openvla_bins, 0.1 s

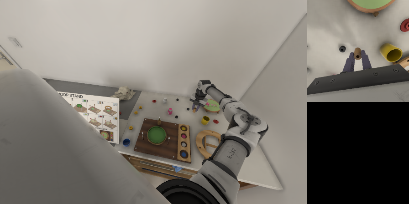R 331 55 811, 1 73 68, 74 45 -50, 21. Base. Camera 649, 0 -73 -68

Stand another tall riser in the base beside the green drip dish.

120 127 115 128 128 128 0 128 128 128
